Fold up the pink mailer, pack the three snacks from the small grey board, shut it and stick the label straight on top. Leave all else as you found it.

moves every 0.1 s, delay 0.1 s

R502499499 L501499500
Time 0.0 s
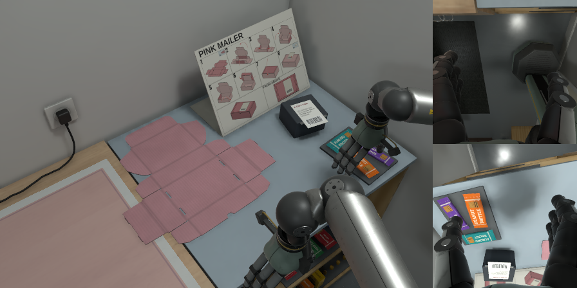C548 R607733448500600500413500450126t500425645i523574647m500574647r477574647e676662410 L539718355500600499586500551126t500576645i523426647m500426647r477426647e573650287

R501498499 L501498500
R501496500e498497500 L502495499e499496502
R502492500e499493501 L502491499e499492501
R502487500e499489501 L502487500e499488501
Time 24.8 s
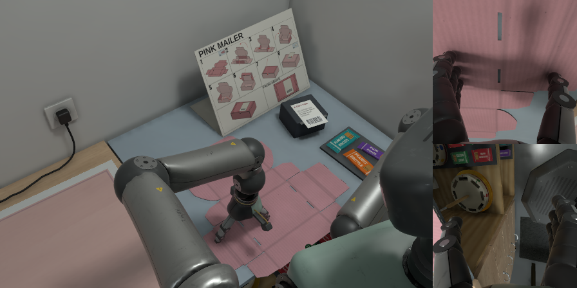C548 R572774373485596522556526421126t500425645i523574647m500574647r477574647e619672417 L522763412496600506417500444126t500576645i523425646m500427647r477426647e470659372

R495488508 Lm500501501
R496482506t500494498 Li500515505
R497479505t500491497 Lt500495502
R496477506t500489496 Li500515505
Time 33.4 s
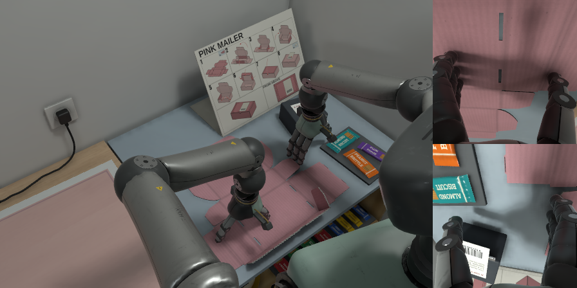C548 R581753480517598513422521442126t500424645i523571648m500571648r477574647e613653421 L522763413497600506418501443126t500576645i523426646m500426646r477426647e470659372

R483484487i500507497m500508496e495488500
R479488484m500509496e490486500
R476494481i500507497e485486500
R475502480m500507497e483490497 Li500519506
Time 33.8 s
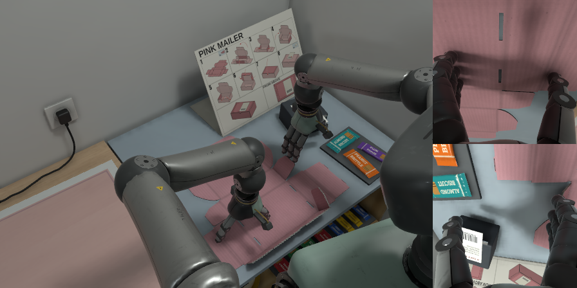C548 R575745476516598512421520442126t500424645i523574646m500573647r477574647e613647421 L522763413496600506418501443126t500576645i523426646m500426646r477426647e470659372

R476509481m500504498e478494498 Li500520507
R480514484i500499501m500500499e479502497 Li500520507
R482518486i500496502m500497501e481510496 Lt500497502
R486524488i500495503m500495502e483515496
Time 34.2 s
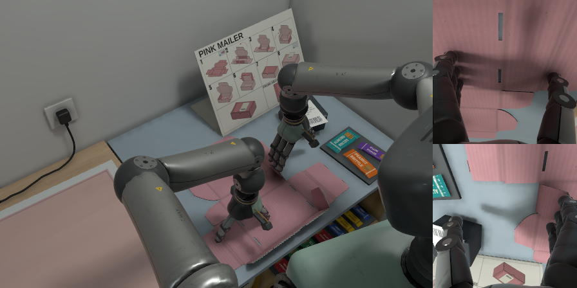C548 R564747468516598512421520442126t500424645i523581643m500581643r477574647e606644421 L522763413497600506418501443126t500575645i523426647m500426646r477426647e471659372

R491523492i500493503m500494503
R503503501i500492504m500493504
R514481510i500491504m500492504
R522472516i500490504m500491504 Li500520505
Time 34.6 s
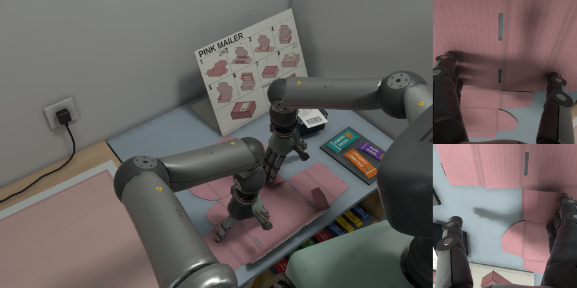C548 R560754464516598511421519442126t500424645i523581644m500580644r477574647e602648420 L522763413497600506417501443126t500575646i523426647m500426646r477426647e471659372

R523475517500500500500i500488504m500490504
R511484507496500505500i500489504m500490504
R496491496493500510500i500495502m500496502
R493495494495500508500i500502499m500502499 Lt500497500
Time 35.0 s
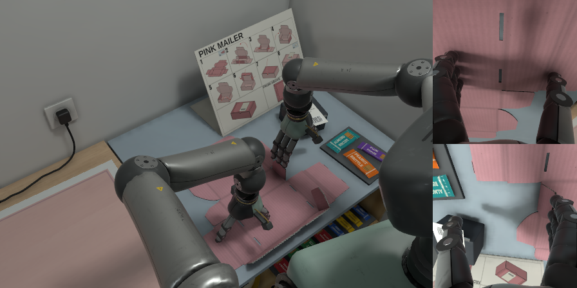C548 R567744469512599509421515441126t500424645i523570648m500571648r477574647e610642421 L522763413497600506418501443126t500576645i523427647m500426646r477426647e471659372

R497498498498500503500i500505499 Li500519505
Ri500504499m500503499
Ri500502499m500502499
Li500519506
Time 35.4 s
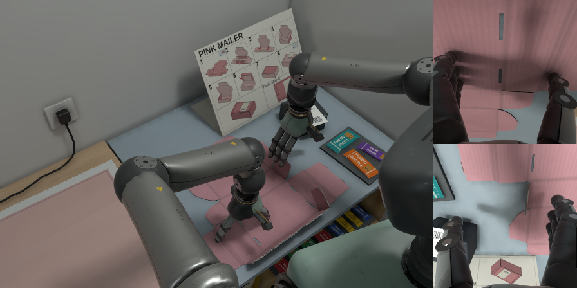C548 R564742468505600504420507440126t500425645i523574647m500573647r477574647e613642422 L522763413497600506418501443126t500576644i523426646m500426646r477426647e470659372

Ri500501499
Ri500506497r500506498 Lt500496502
R501500500i500516492r500516492
Ri500518490r500516492
Ri500521487r500522486
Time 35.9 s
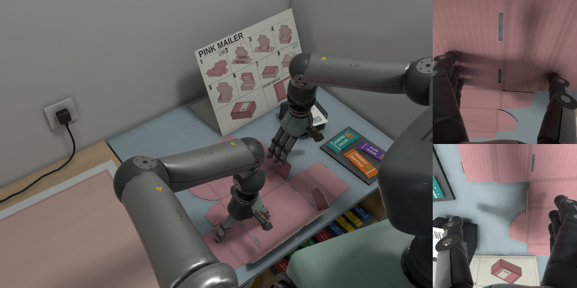C548 R565742468505600504420507441126t500425645i523579644m500574646r477580644e613642422 L522763413497600506418501443126t500576645i523426646m500425646r477426647e470659372

Ri500514491
Ri500509493r500509493
Ri500505496r500504496
Ri500502498 Lt500497502
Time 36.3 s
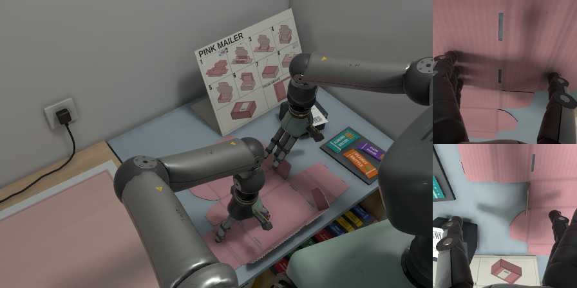C548 R565742468505600504420507441126t500424645i523601631m500574646r477600632e613642422 L522763413497600506418501443126t500576645i523426646m500425646r477426647e470659372

Rt500502499m500497500
R498501498t500503501m500495502
R497502497499500501500t500507503i500499500m500488504r500501499
R496503497t500501500i500502498m500498500r500504496
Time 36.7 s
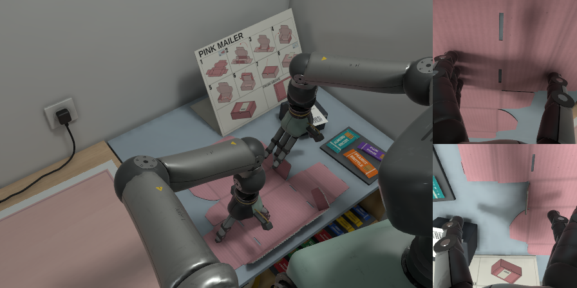C548 R564742468505600504420507441126t500426645i523601631m500571647r477599633e613642422 L522763413496600506418501443126t500576645i523426647m500426646r477426647e471659372

R497503498t500502499m500499499r500504496
R496503497m500501498
R496502497499500501500t500502499m500499499
R496502497t500503499m500497499 Li500519506
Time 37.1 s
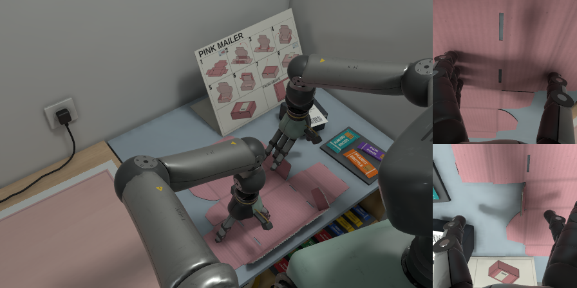C548 R563744466505600503420506441120t500430646i523599632m500567647r477598633e612643421 L522763413496600506418501443126t500576645i523426647m500426646r477426647e471659372

R497503497t500504499m500497499 Lt500497501
R497503497500500501500t500504500m500496500
R497503497499500501500t500504500m500495500
R497503497t500503500m500495500
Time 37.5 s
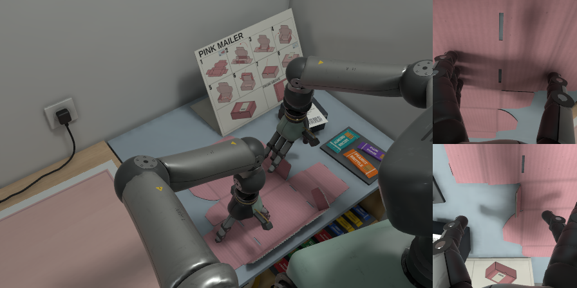C548 R561745465503600503420504441111t500434645i523600632m500563647r477598633e612643421 L522763413497600506418501443126t500576645i523426647m500426646r477426647e471659372

R496503497t500505500m500496500 Lt500497501
R496502497500500501500t500503500m500496500
R497502497t500504500m500495500
R497503498499500501500m500495500 Lt500497501
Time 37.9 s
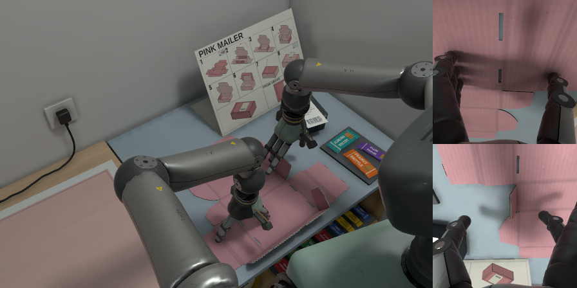C548 R559746464502600502420503440102t500438645i523600632m500558647r477598633e612644421 L522763413497600506418501443126t500576645i523426647m500426646r477426647e471659372

R496503498t500505500m500495500
R497502498t500507500m500495500
R497502497500500501500t500505500m500495500
R498502498t500506500m500496500 Lt500497501
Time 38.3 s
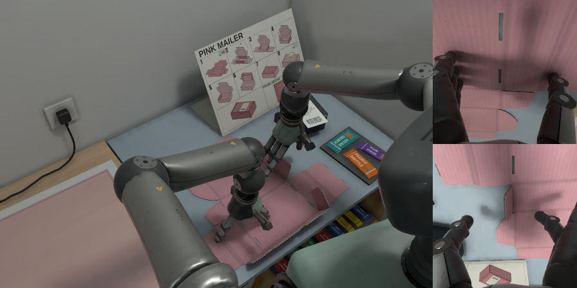C548 R558747462502600501420502440091t500443645i523600632m500552647r477598633e611645421 L522763413497600506417501443126t500576645i523426647m500426646r477426647e470659372

R499502499499500501500t500504500m500495500
R499502499t500506500m500496500
R499502498t500508499m500495500
R499502498t500500499
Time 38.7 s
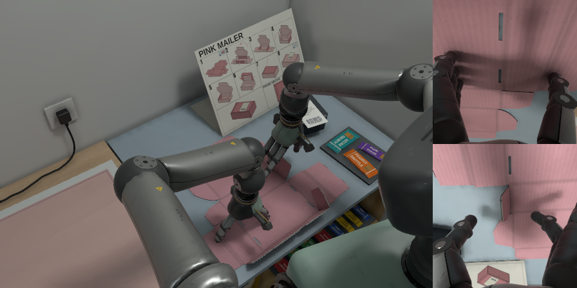C548 R557748462500600500420500440080t500448645i523600632m500546647r477598633e611646421 L522763413497600506418501443126t500576645i523426647m500426646r477426647e470659372

R499503499t500504500i500501499m500490500r500503498
R499503500t500498500i500503497m500499500r500505496
R500503500t500503500m500497500
R500502499t500506500m500497500
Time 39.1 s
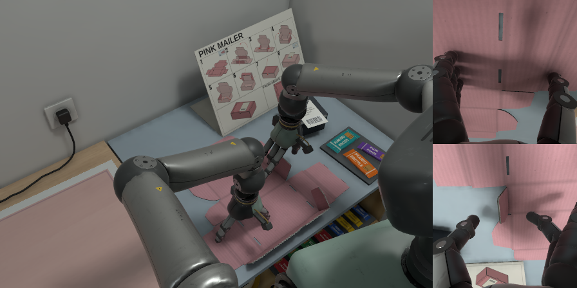C548 R556749461500600500420500440070t500452645i523599632m500540647r477600631e610646421 L522763413497600506418501443126t500576645i523426647m500426646r477426647e470659372

R500503499t500509500i500503497m500495500 Li500520506
R500503500t500511500m500495500
R500503500t500502500m500496500r500501499
R500502500t500507499i500501499m500486498r500499501
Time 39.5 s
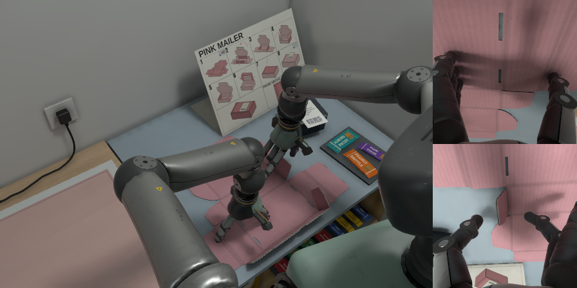C548 R556750461500600500420500440060t500459645i523599632m500536647r477602630e610647421 L522763413497600506418501443126t500576645i523426647m500426646r477426647e470659372

R501502500t500502500i500504497m500497500r500501499 Lt500497502
R501502501t500505500m500497500
R500502501t500506500m500498501
R500502500t500505500
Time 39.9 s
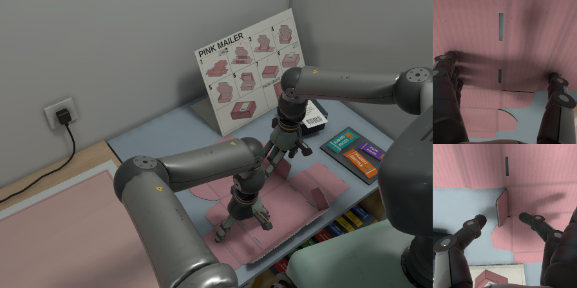C548 R556751461500600500420500440049t500463645i523601631m500529646r477601631e610648421 L522763413497600506418501443126t500576645i523426647m500426646r477426647e471659372

R500503500t500506500m500495500
R500503500t500505500m500496500 Lt500497501
R500502500t500506500m500495500
R500502500t500505500m500495500
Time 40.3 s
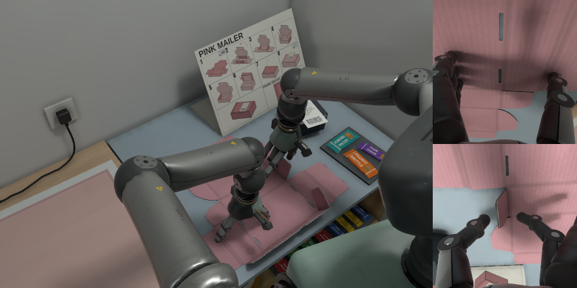C548 R556752461500600500420500440038t500469645i523602629m500525647r477601631e609648421 L522763413497600506418501443126t500576645i523426647m500426646r477426647e471659372

R500503500t500506500m500495500
Rt500505500m500496500
R501502499t500506500m500495500
R501502500m500496500
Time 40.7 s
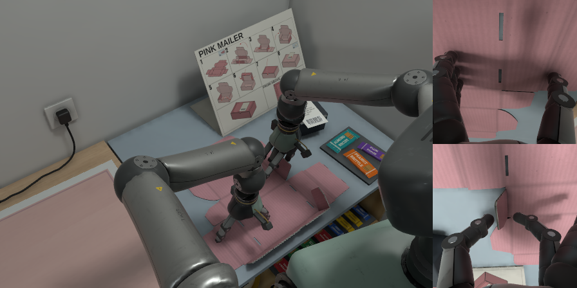C548 R555753461500600500420500440027t500475645i523603629m500519647r477601631e609649421 L522763413497600506418501443126t500576645i523426647m500426646r477426647e471659372

R501503500t500505500m500497500 Lt500497501
Rt500505500 Li500519505
Rt500501500m500497499
Rt500505498i500497503m500490496r500499500
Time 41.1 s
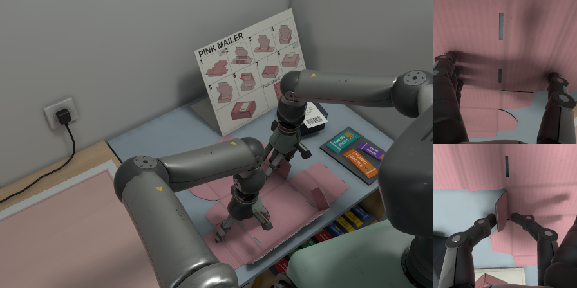C548 R556754461500600500420500440017t500481645i523603629m500516647r477601631e609650421 L522763413497600506418501443126t500576645i523426647m500426646r477426647e471659372

Rt500502500i500500499m500497500r500502498
Rt500504500m500498501
Rt500503501i500501499m500499502
R500500500t500504501m500497501 Li500519506
